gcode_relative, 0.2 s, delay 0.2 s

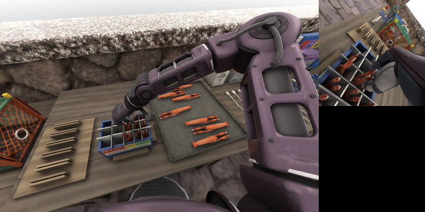R 353 128 147, 11 5 -99, -23 97 2, 13, tips 12 21 105, 13 57 105, 6 37 58, -8 35 51, -18 33 46. Base. Head -1 50. Camera 128 -3 521, 64 -2 -77, -3 -100 0

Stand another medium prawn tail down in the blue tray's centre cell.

G91 G1 X0.0 Y0.0 Z0.0 A0.0 B0.0 C0.0 S0.0
